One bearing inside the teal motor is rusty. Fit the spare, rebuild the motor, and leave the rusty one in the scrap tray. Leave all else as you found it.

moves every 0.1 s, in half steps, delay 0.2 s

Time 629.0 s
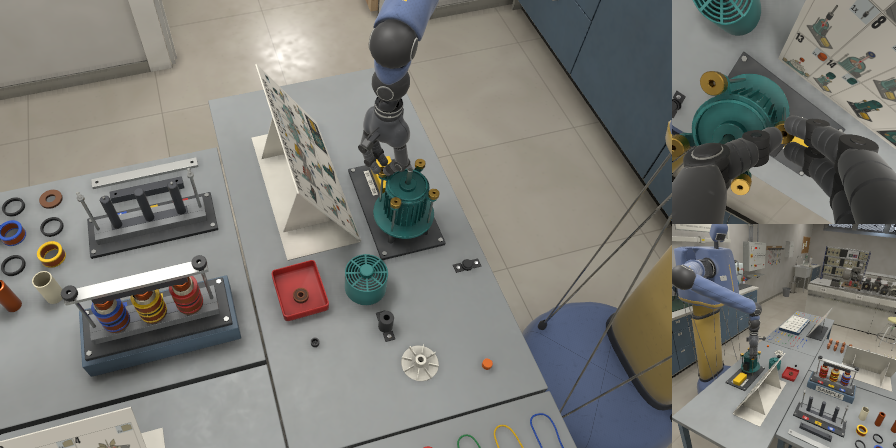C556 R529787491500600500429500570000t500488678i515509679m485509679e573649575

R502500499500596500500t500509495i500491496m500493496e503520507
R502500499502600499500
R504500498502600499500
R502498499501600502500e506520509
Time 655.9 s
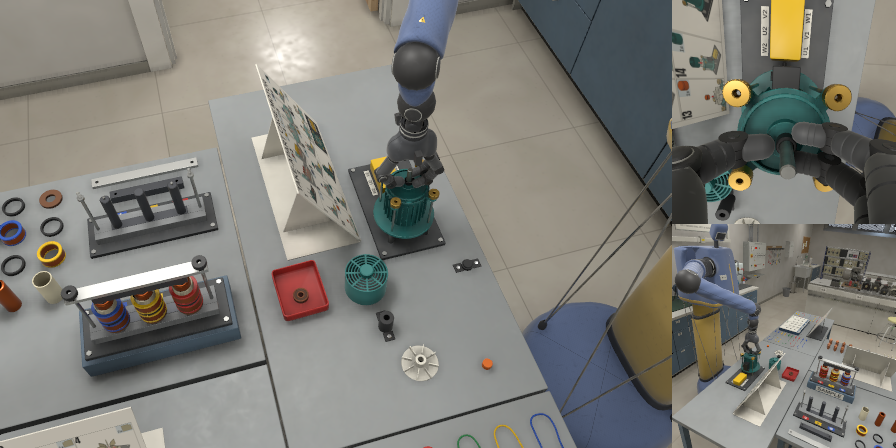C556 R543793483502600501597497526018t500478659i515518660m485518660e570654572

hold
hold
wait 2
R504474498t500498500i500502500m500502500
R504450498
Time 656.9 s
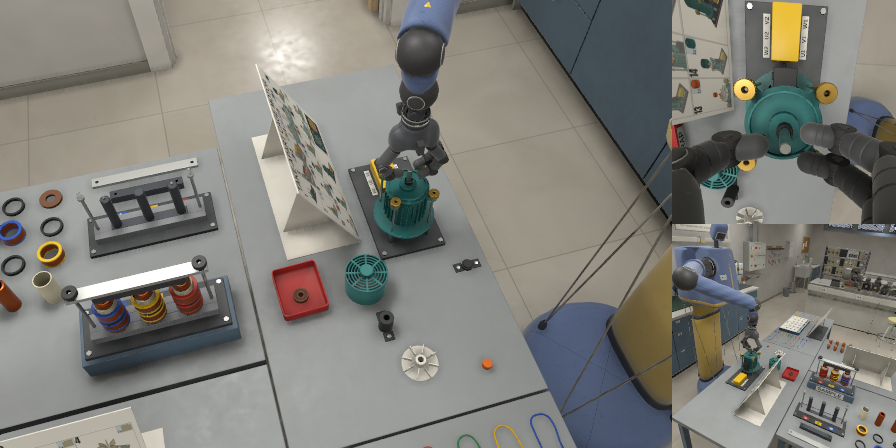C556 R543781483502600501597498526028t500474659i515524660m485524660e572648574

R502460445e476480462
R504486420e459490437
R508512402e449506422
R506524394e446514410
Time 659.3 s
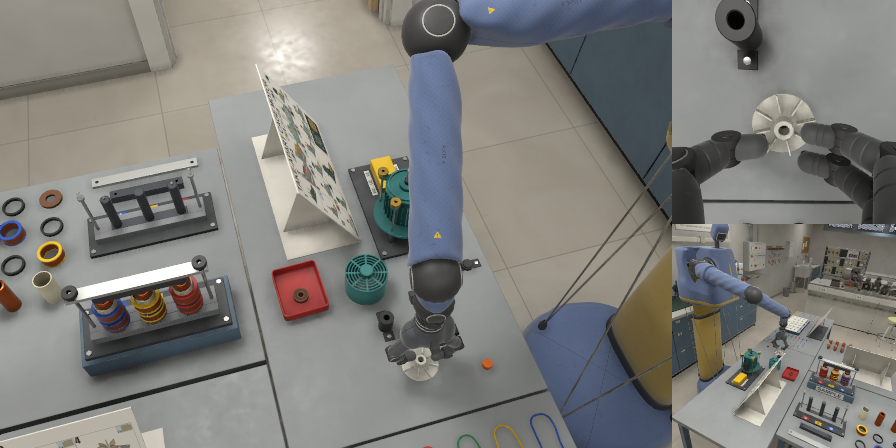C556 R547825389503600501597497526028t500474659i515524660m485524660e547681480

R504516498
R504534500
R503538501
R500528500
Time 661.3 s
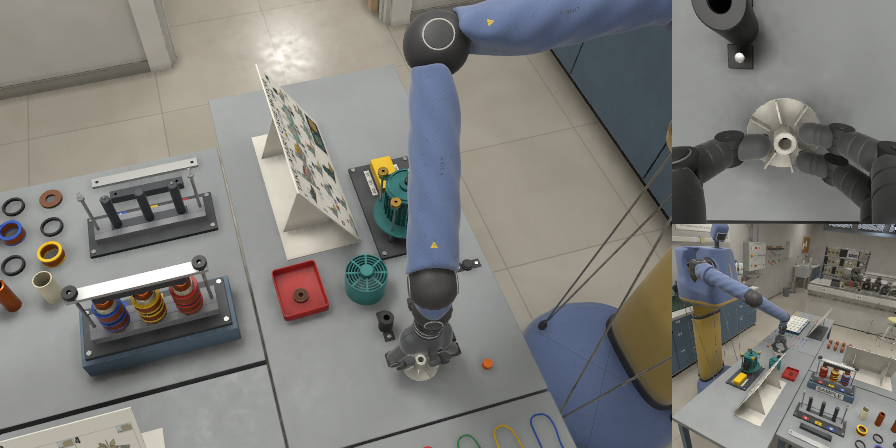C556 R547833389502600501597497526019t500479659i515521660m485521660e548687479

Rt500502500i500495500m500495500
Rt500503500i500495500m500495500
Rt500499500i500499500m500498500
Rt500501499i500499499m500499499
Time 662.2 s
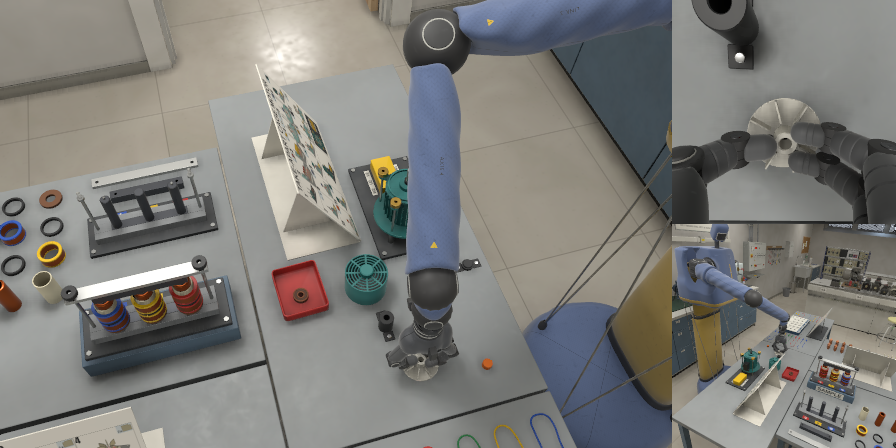C556 R547833389502600501597497526011t500482658i515515660m485515660e548687479

R504492498
R502488499
R502480499
R502476499e497482499
R504472498
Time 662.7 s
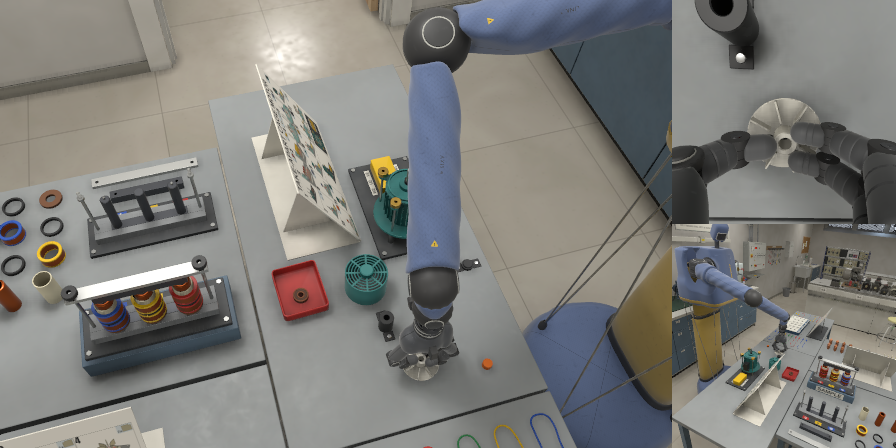C556 R547831389502600501597498526011t500482658i515515660m485515660e547685479

R504476498
R502484499
R502492499
hold
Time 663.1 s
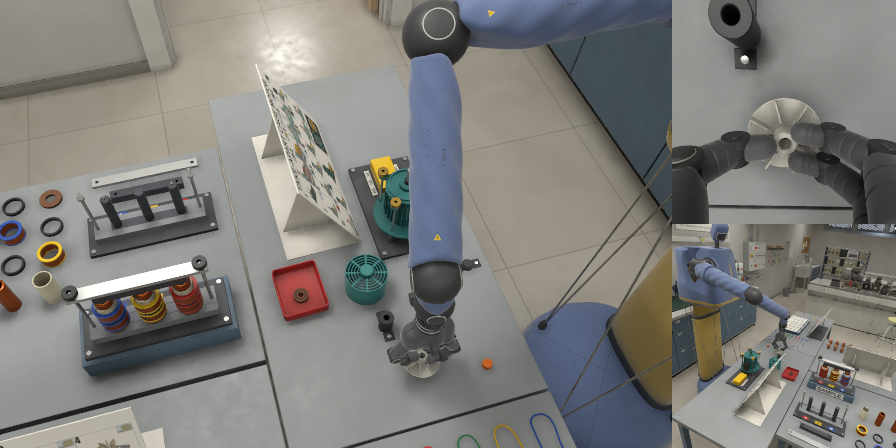C556 R547826389502600501597498526011t500482658i515515660m485515660e547682480

hold
R502478510500502500500
R501456523
R498436548500502500500
R500430569500502500500
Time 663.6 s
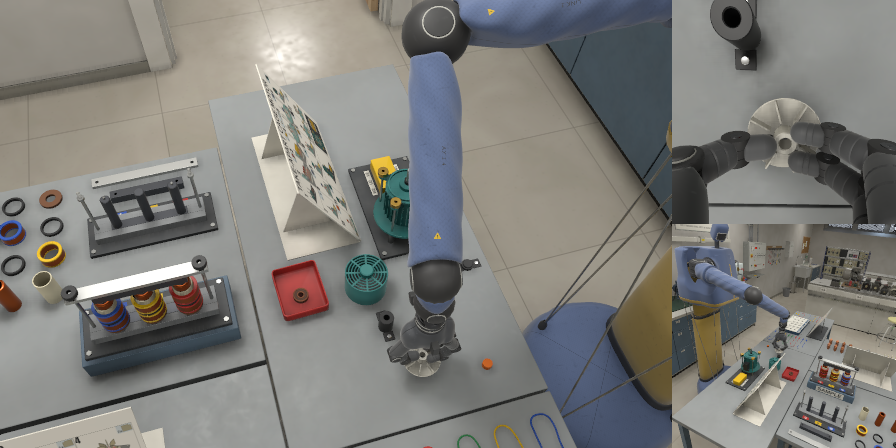C556 R547824390502600501597498525011t500482658i515515660m485515660e546679483

R499426582500504500500
R499428587e501446592
R498430590501504497500
R498430590501506497500
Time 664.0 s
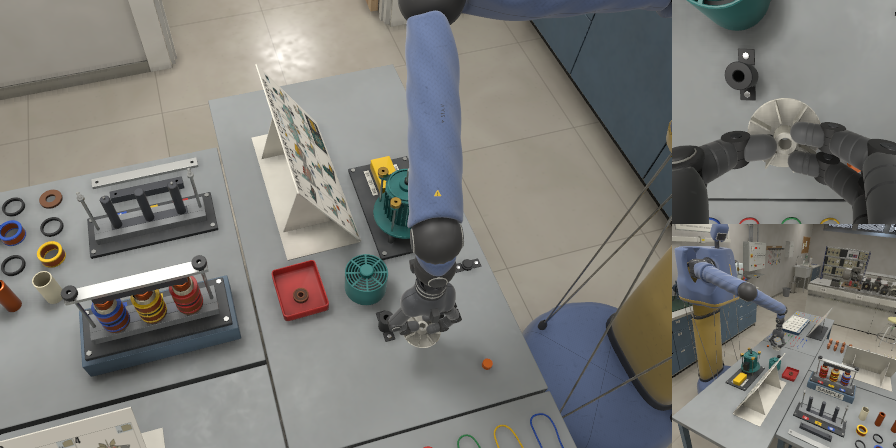C556 R546810405502600500597498523011t500482658i515515660m485515660e546668501

R498434590502506499500
R498432591502504499500e519452594
R499434593502504499500e523450594
R497436594502506499500e528456596
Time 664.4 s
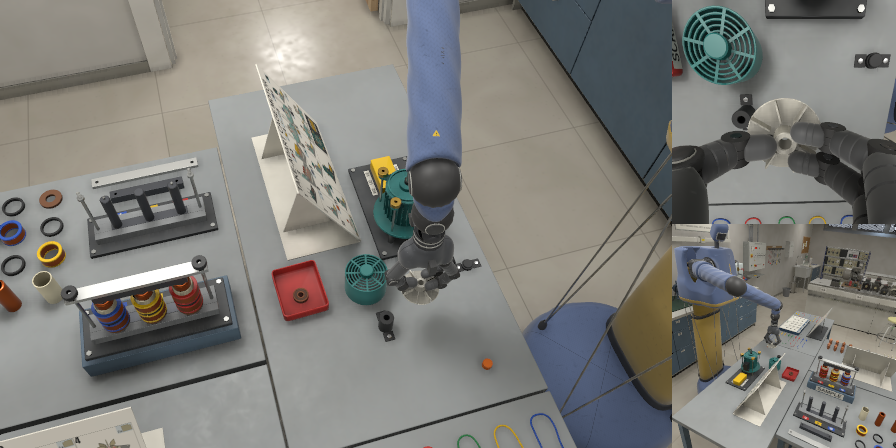C556 R545796424502600500598498520011t500482658i515515660m485515660e548658522

R497438594502506499500e533462597
R499440593501506497500e538466599
R497440594e543466599
R498444596502504499500e547470593
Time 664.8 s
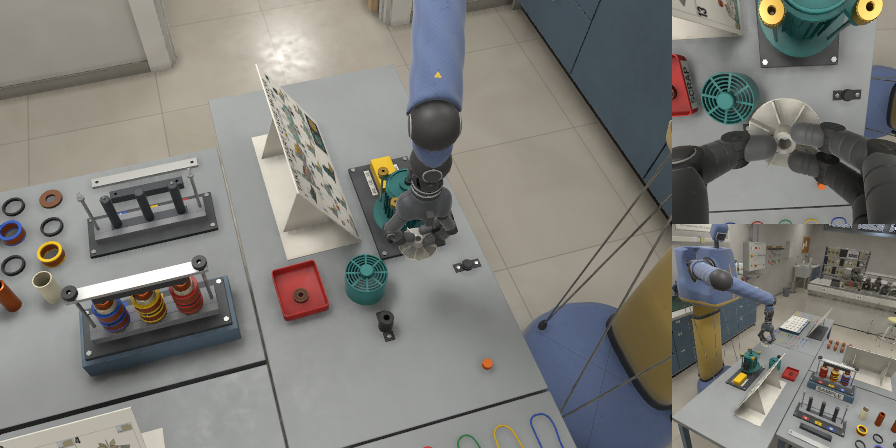C556 R544783444502600500599498516010t500482658i515515660m485515660e556649543

R498446596502504499500
R499450598502504499500
R497458594502504499500
R497472588502504499500e551496577
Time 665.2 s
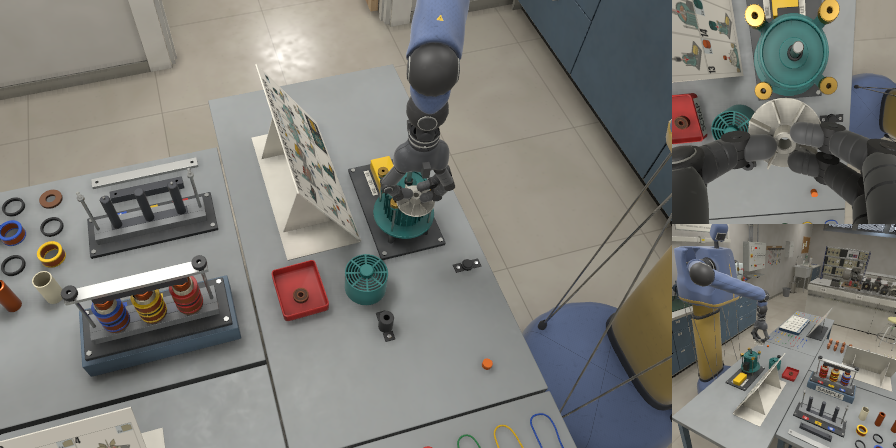C556 R544772465502600499599498513010t500482658i515515660m485515660e567643564

R499496565e536502552
R501516540
R503528518
R502526504
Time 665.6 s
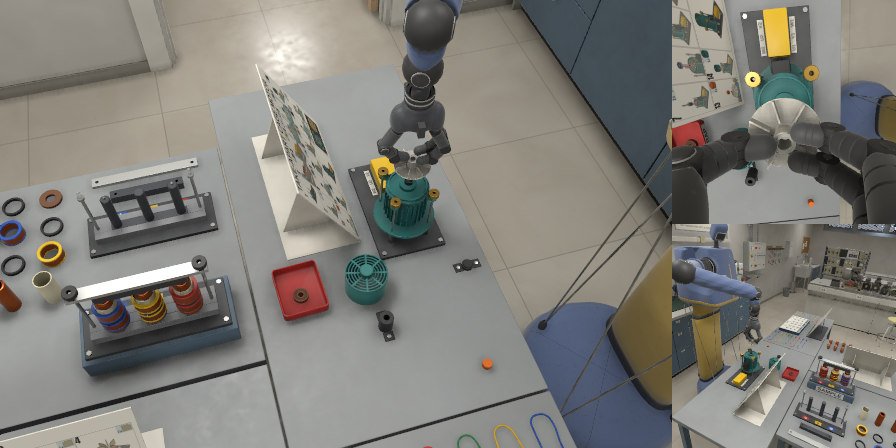C556 R543768481502600499599498511010t500482658i515515660m485515660e575643576

R502516499
hold
hold
R504496498
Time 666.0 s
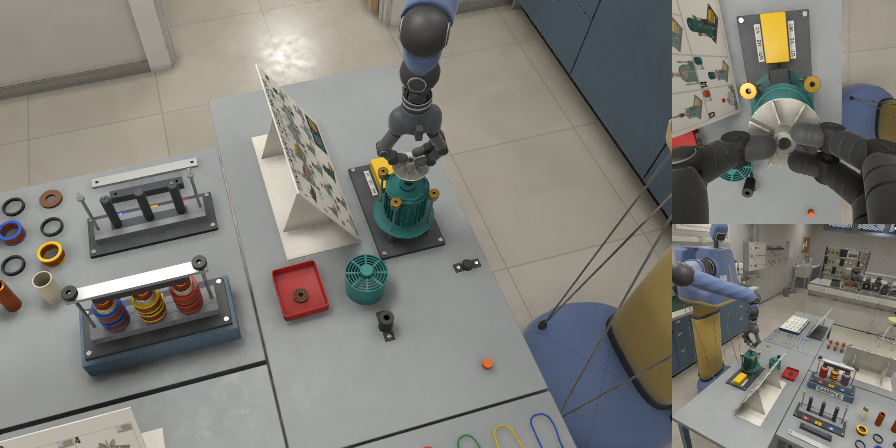C556 R542773483503600500599497511010t500482658i515515660m485515660e574645576

hold
hold
R503498497
hold
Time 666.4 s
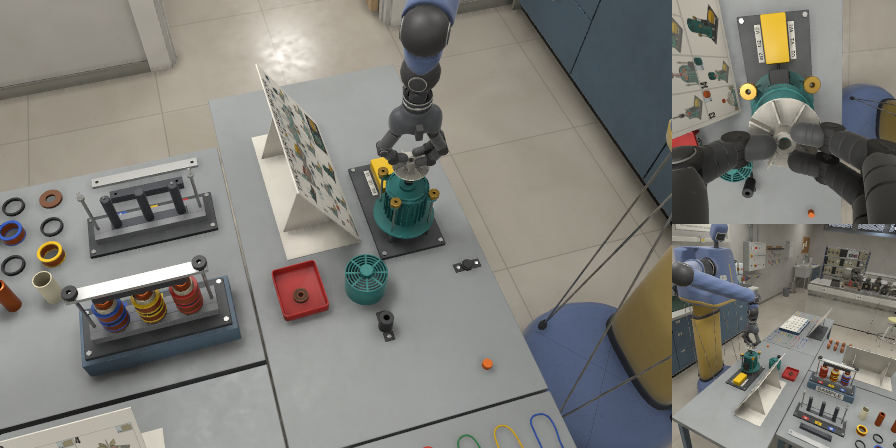C556 R543773483502600500599498511010t500482658i515515660m485515660e574645576

R503496497
Rt500503499
hold
hold
R504506498
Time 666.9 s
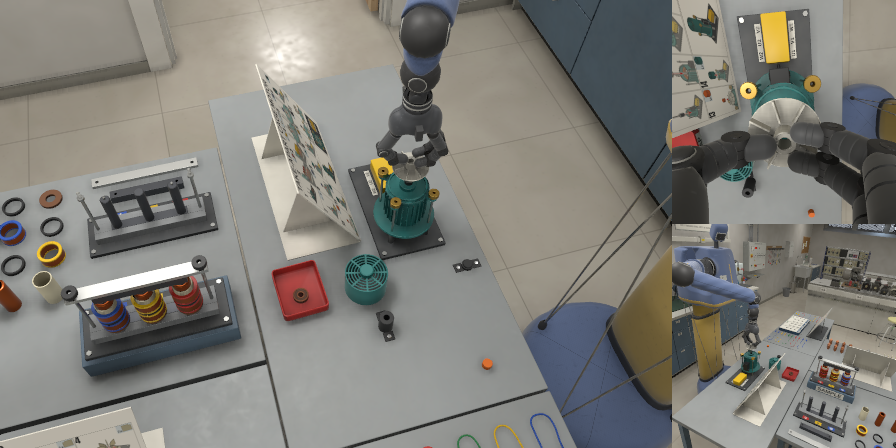C556 R543773483502600500599498511010t500481659i515515660m485515660e574645576

R506512498
R506514498
R504510498
R504510498
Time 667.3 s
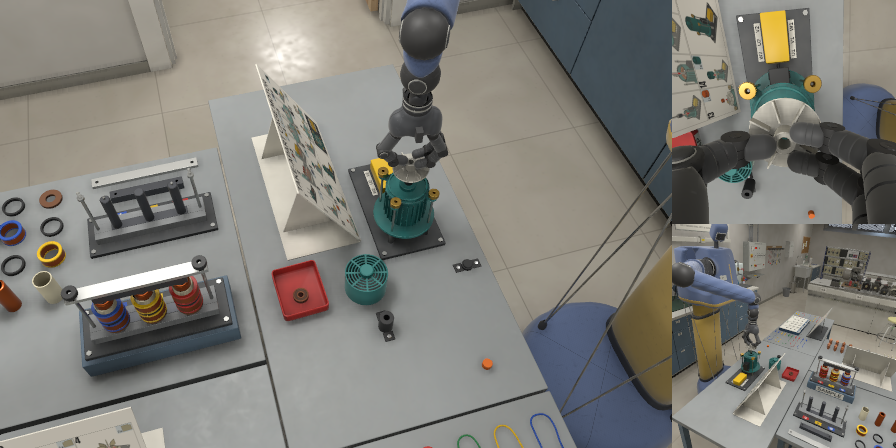C556 R543775483503600500599497511010t500481659i515514660m485514660e574647576

R504512498
R504518498
R502524499
R501526497e494510496
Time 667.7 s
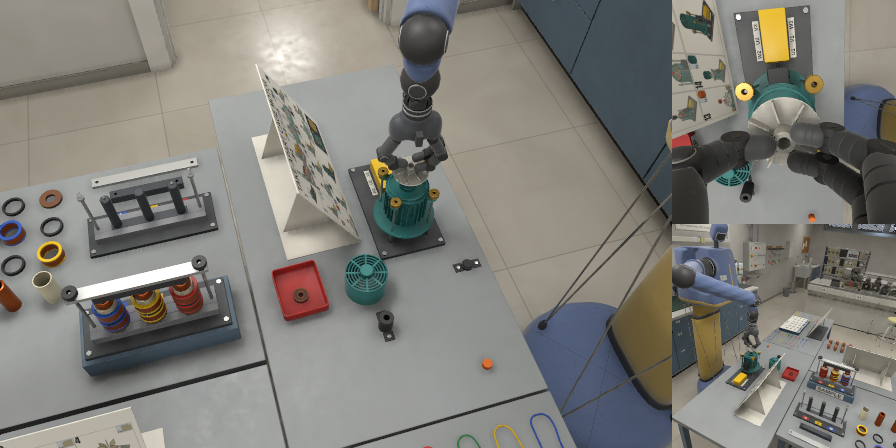C556 R543778483503600500599497511010t500481659i515514660m485514660e573648575

R503524497e496512495
R504518498e497510499
R504514498e501514502
hold
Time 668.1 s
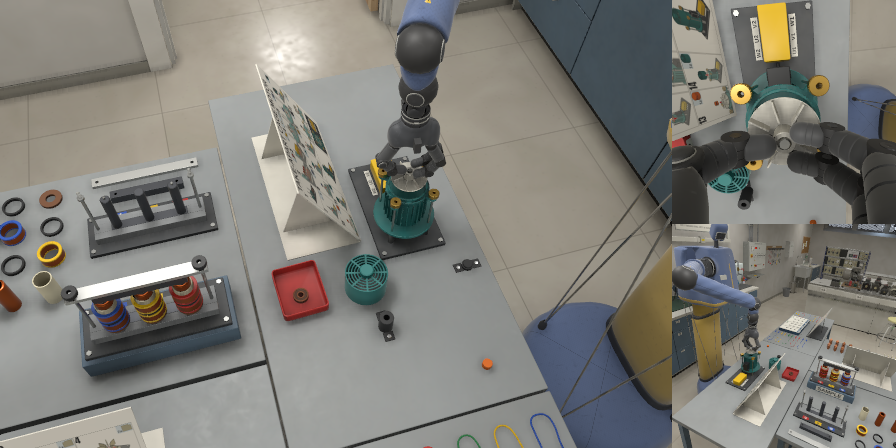C556 R543784483503600500599497511010t500481659i515514660m485514660e572651574

hold
R504500498
hold
Rt500502500i500497499
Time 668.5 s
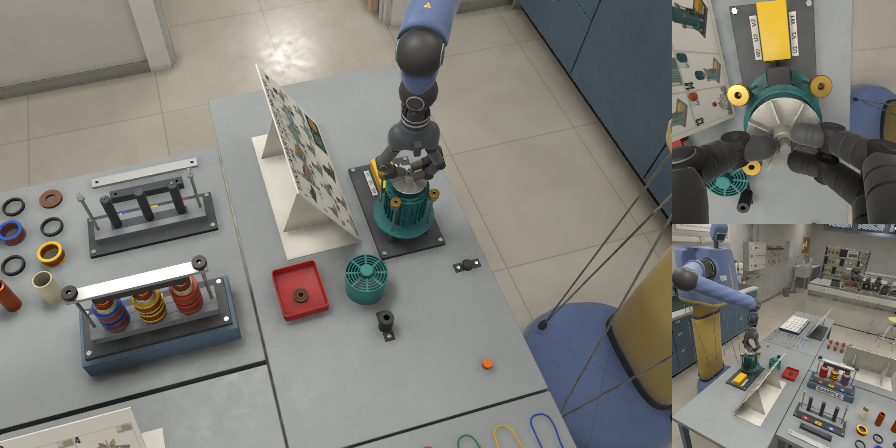C556 R543785483502600500599498511010t500481658i515515660m485514660e572651574

Rt500501500i500499500m500499500
Rt500499500i500501500m500501500
Rt500497500i500502500m500502500
Rt500496500i500504500m500504500
Rt500495500i500505500m500505500
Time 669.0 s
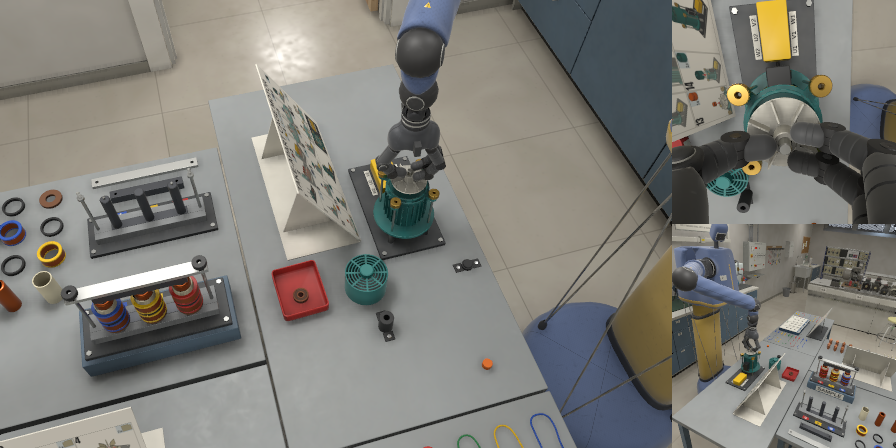C556 R543785483502600500599498511011t500481658i515515660m485515660e572651574

Rt500494500i500508500m500508500
Rt500496500m500507500
hold
hold
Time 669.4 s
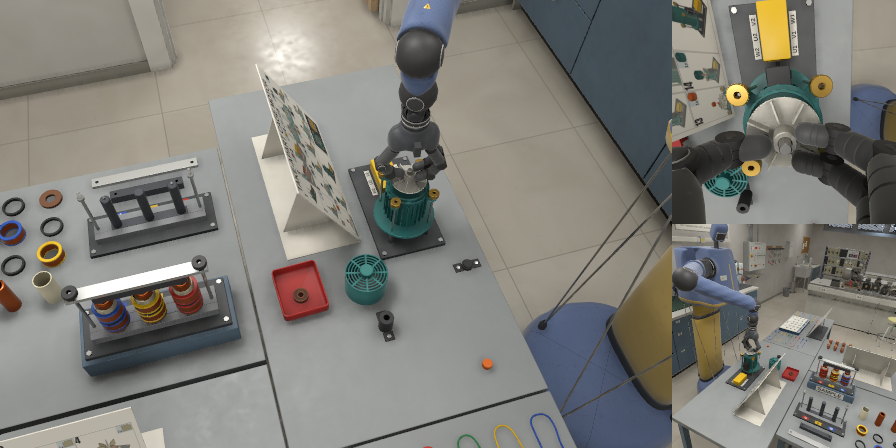C556 R543786483502600500599498511024t500475658i515522660m485521660e572651574

hold
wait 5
R504496500
hold
hold
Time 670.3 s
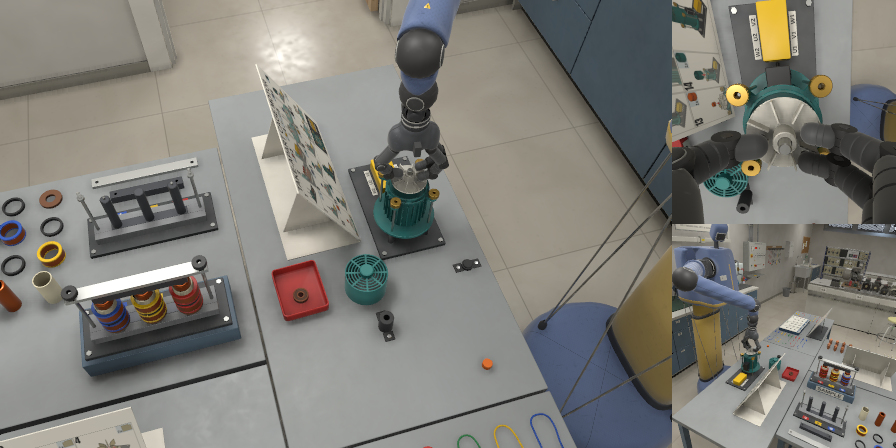C556 R543786483502600500599498511028t500474658i515524660m485525660e572651574

hold
R501476497
R503456497
R506452489
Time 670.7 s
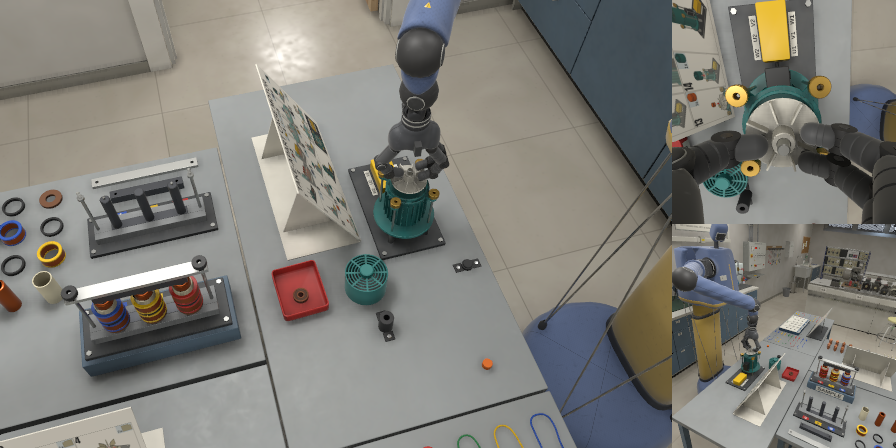C556 R543784483503600500599497511028t500474658i515524660m485525660e572650574

R514464475
R523484450
R531502427502498499500e461500447
R538520413e452506431
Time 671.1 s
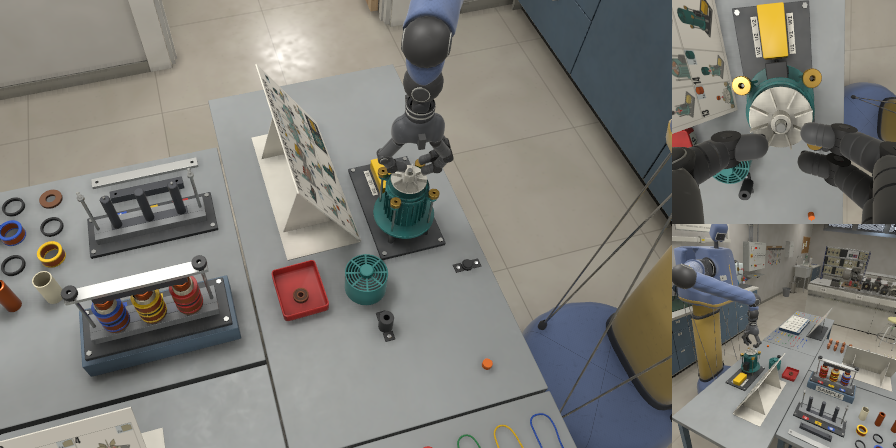C556 R545777478502600500599498511028t500474658i515524660m485525660e571648572

R541528405500496500500e452514425
R543536405500496500500e453526417
R542534407500496500500e457528420
R544538407498496501500e460534417
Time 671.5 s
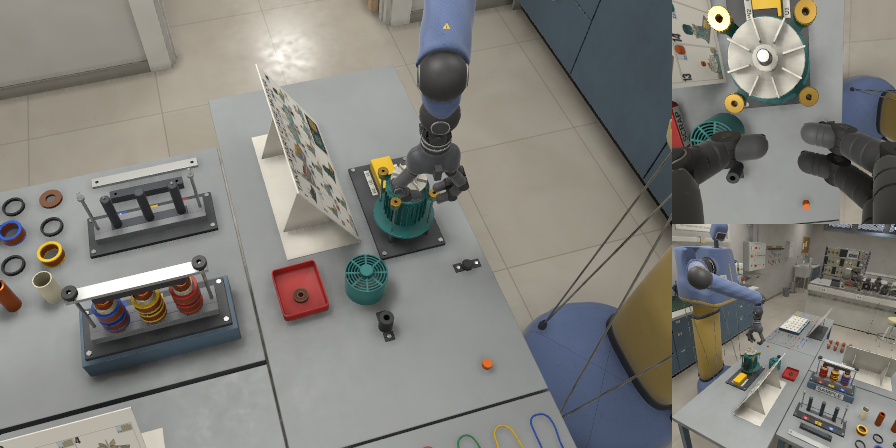C556 R553783459502600501599497513028t500474658i515524660m485525660e560650554

R542538407498494501500e462534412
R542542407e465540408
R540542408500496500500e469542409
R542546407498494501500
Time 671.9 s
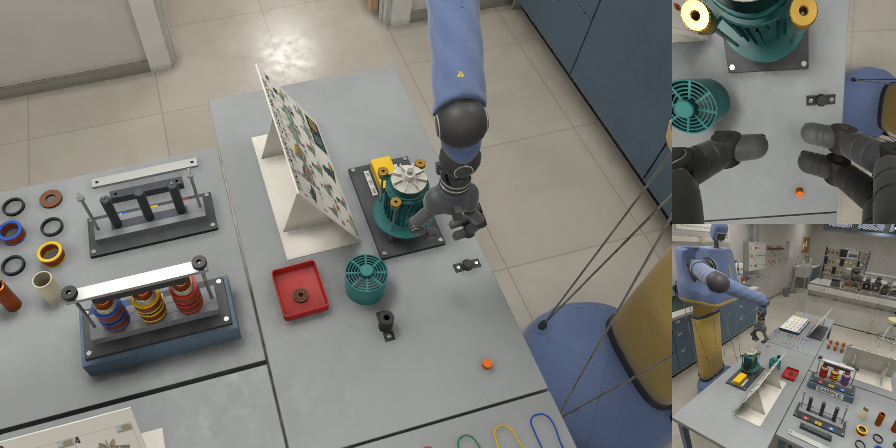C556 R561792440502600501599497516028t500474658i515524660m485525660e552656534

R541546410498494501500e478542408
R541544410498496501500
R541544410500496500500
R541548410500494500500
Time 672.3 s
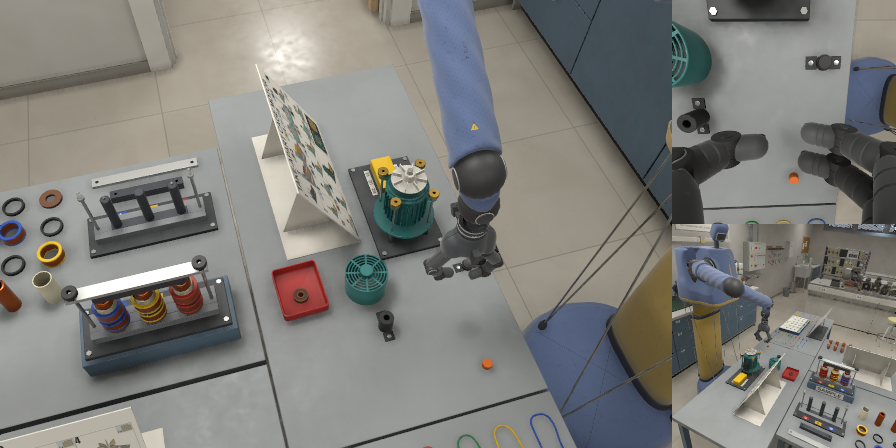C556 R569802421502600501598497520028t500474658i515524660m485525660e547665513

R539548411e496548406
R538550413498496501500e502550409
R539552415498496501500e505548412
R537554420
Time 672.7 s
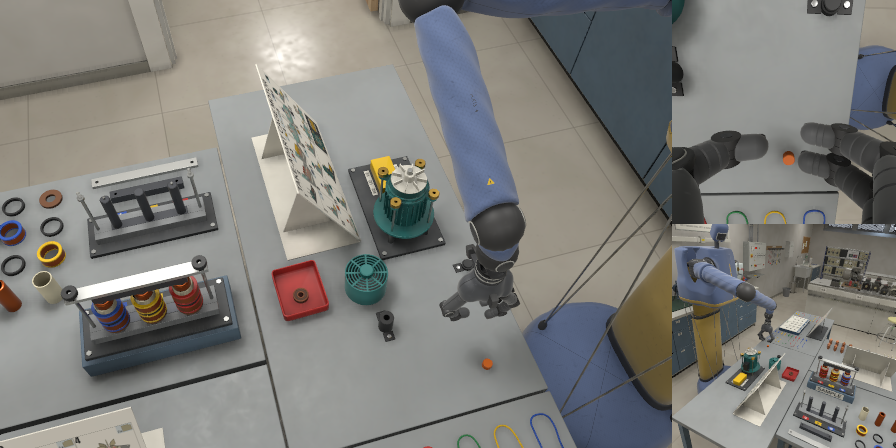C556 R577813402503600501597497523028t500474658i515524660m485525660e546675491

R532552431499498503500
R523544452
R515536472498498501500
R507520491
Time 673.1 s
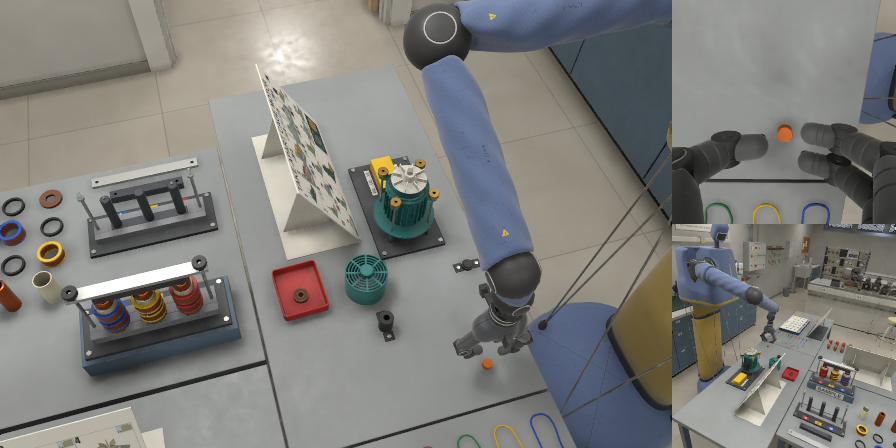C556 R584824388502600501597497525028t500474658i515524660m485525660e548685475

hold
hold
hold
hold
